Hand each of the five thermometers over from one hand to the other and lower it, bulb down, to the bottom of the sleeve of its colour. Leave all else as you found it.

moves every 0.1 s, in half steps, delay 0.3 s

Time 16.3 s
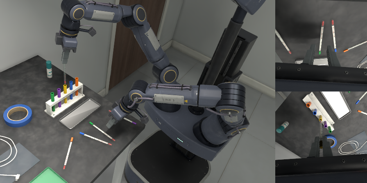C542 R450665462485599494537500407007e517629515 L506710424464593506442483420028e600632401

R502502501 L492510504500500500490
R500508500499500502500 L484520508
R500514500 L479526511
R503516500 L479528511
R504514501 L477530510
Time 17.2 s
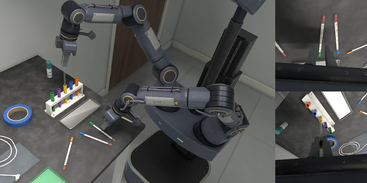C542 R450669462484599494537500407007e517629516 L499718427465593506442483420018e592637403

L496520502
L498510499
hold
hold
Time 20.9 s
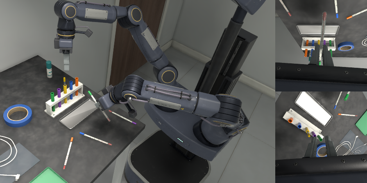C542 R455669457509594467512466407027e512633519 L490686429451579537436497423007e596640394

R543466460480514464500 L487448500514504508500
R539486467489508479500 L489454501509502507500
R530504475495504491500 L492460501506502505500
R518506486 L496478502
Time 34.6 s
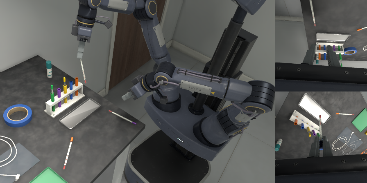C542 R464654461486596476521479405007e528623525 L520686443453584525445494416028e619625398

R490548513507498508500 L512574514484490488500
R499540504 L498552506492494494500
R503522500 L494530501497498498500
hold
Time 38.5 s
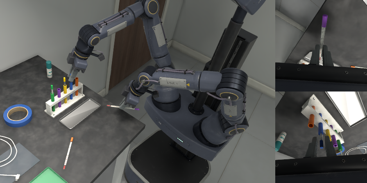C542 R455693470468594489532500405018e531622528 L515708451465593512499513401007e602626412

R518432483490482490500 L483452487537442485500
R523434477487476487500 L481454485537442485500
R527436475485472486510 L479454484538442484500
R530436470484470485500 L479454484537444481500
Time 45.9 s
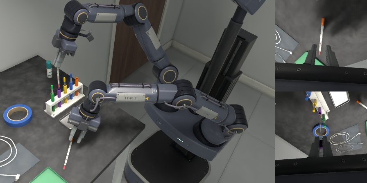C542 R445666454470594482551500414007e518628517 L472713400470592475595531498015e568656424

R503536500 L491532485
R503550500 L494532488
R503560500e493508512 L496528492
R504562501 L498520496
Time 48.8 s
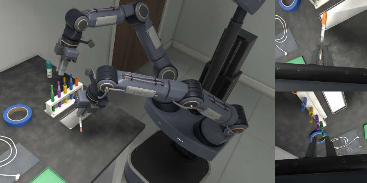C542 R450669455479594474549487414028e520627521 L476686418463592516585527545007e575647419

R569408503471504460500 L529442563536482495500
R570418501476502466500 L531446564535484494500
R567436499481502472500 L529448560532486494500
R552472492489502481500 L523458548525488497500
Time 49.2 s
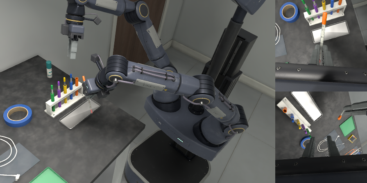C542 R461652456502590456540459418028e520628523 L481675430461586532579513560007e580641417

R534504489495500491500 L517470536517492498500
R516514489 L511484519
hold
hold
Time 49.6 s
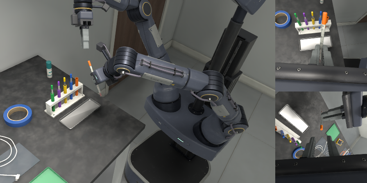C542 R473642455516583446531444423028e523626525 L486666441460580545572498569007e586635417

hold
R508508496
R515520491500500500492
R518526486
R518526483
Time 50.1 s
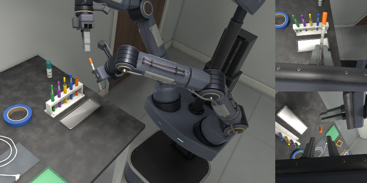C542 R474643454517582446531443424028e524626526 L487664443460579546572496569007e587634417

R518526483 L503498500502500501500
R518528486
R517524488
R515516491
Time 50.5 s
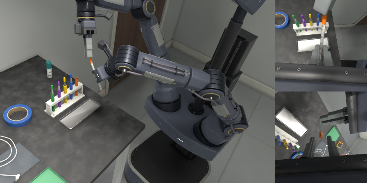C542 R477648451517582446531443424026e527624527 L487664443460579546572496569007e587634417

R509508495
hold
hold
R503498500500500500480
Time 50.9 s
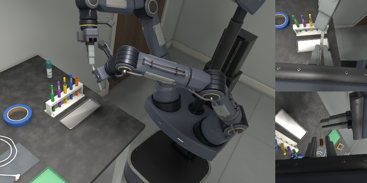C542 R480654449517582446531443424020e530623528 L487664443460579547572496569007e588634417

hold
hold
hold
hold
hold
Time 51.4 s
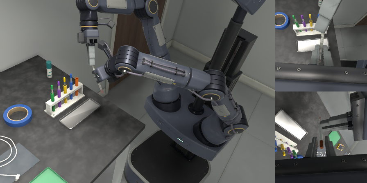C542 R480654448517582446531443424011e530623528 L487664443460579547572496569007e588634417

hold
hold
L503498500500500500515
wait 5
R498492509502502501500 L509496495500500500528
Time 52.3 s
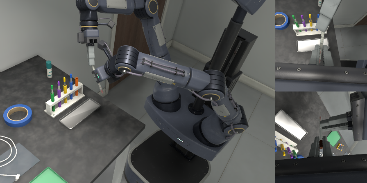C542 R480654448517582446531443424007e530623528 L487664443460579547572496569015e587634417

R487484520506504505500 L520492480
R475482539517508511500 L527492462494496498500
R463488557531514519500 L526498450486492495500
R454492576541520529500 L524506440478488493500
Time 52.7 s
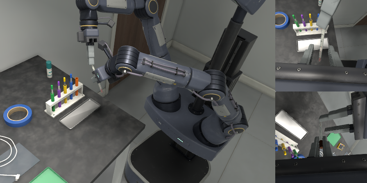C542 R479653450516583446530444423007e530623528 L488664442460579547572496569043e588634416

R449496582546524536500 L520514435470482490500
R452504582546524536500 L517518432464478487500
R454518576541524535500 L513522431461476488500
R466534557529518528500 L510522432462478491500
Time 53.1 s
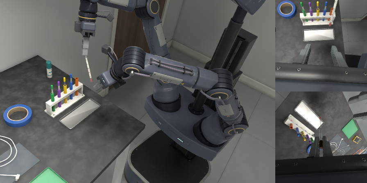C542 R470651462496594466528469409007e531622527 L492665430460585534567501574050e592631415

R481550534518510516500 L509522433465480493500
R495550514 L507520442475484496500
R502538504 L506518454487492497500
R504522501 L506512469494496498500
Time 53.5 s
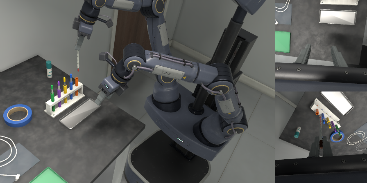C542 R461657476472596493517498401007e536619527 L495670416465594503555518582050e592629420

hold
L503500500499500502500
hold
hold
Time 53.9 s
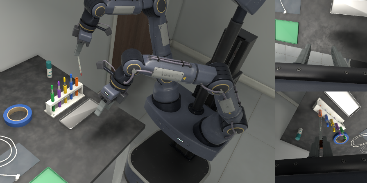C542 R460664477471596495516500401007e539619528 L495673407467594493550524583050e592629421

R503498500500500503500
R503498500499500507500
R501496498498500516500
R500496500496500522500
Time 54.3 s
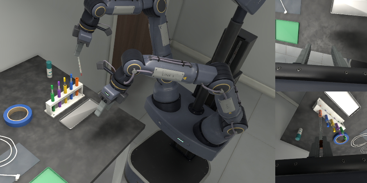C542 R460664477471596495516500401007e539619528 L495673407466594492550525583050e592629421

R500498500498500519500
R500498500500500510500
R501498498
R503498500499500502500
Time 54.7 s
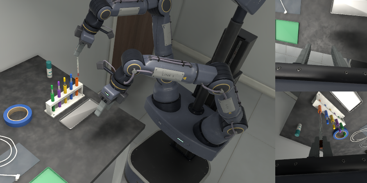C542 R460664477460591493516500401007e544617529 L495673407466594492550525583050e592629421

hold
hold
R503504500
R503508500 L503498500
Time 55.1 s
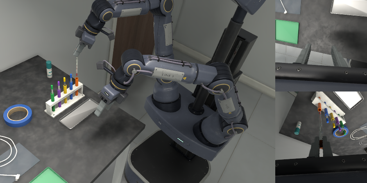C542 R459664477457590493516500401007e546616529 L495673407466594492550525583050e592629421

R503514502
R503518502
R503522500
R503526500
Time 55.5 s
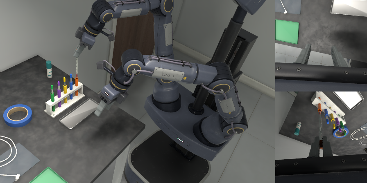C542 R459666477457590493516500401007e546616529 L495673407466594492550525583050e592629421

R503538500
R503548500
R503560500
R504564501
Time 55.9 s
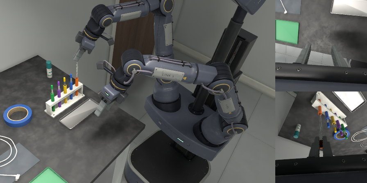C542 R459672477457590493516500401007e547616529 L495673407466594492550525583050e592629421

R504560501
R504554501
R503538500
R503526500
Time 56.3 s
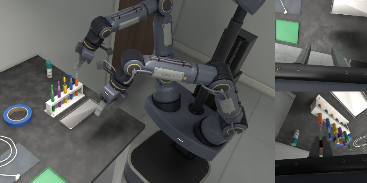C542 R460685477458590493516500401007e545617529 L495673407466594492550525583050e592629421

R503514500
R502506501
hold
hold
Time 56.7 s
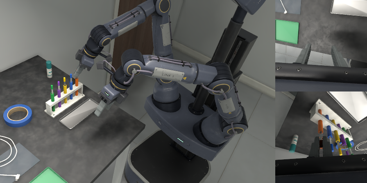C542 R460693477457590493516500401007e543617529 L495673407466594492550525583050e592629421

R503500500500500500511
hold
hold
hold
R503494500
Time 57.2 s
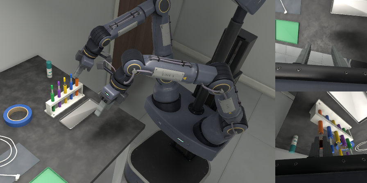C542 R459694477457590493516500401007e543618529 L495673407466594492550525583050e592629421

R503476500
R504456501
R510438503
R518426503
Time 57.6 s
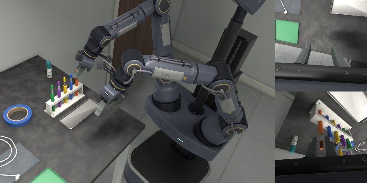C542 R460693477458590493516500401018e542618529 L495673407466594492550525583050e592629421

R529424508
R543428510500500500532
R555440514e562488498
R559452515e568490494
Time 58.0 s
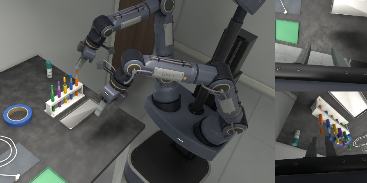C542 R462680478458590493516500401018e547616529 L495673407466594492550525583050e592629421

R552466515
R538478509
R521490506
R509496502
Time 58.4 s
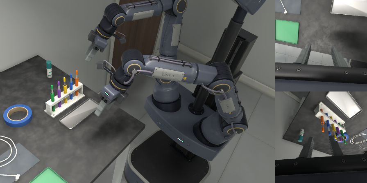C542 R473668481457590493516500401045e561614529 L495673407466594492550525583050e592629421

hold
hold
hold
hold
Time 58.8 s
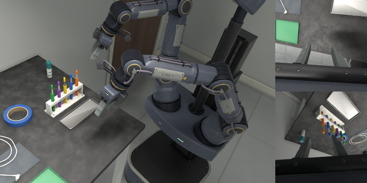C542 R476666482458590493516500401050e567614529 L495673407466594492550525583050e592629421

hold
hold
hold
hold
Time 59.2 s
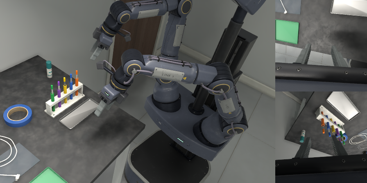C542 R476666482458590493516500401050e567614529 L495673407466594492550525583050e592629421

hold
hold
hold
hold
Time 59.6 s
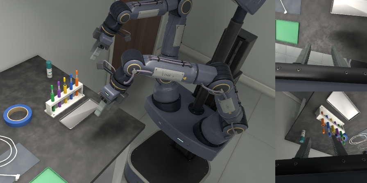C542 R476666482458590493516500401050e567614529 L495673407466594492550525583050e592629421

done
